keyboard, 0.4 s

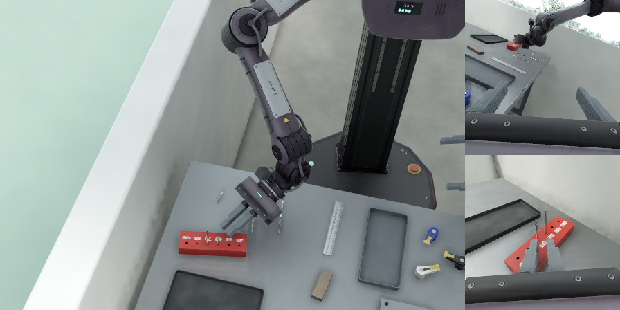R -1 1385 912, -74 40 -54, -61 -7 79, 13. L 535 1326 1062, -99 11 3, 0 -25 97, 110. Camera 1437, 1 77 63, 100 -1 0

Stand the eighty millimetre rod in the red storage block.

R> d7 r8 w29 i12 q8 l5 z9
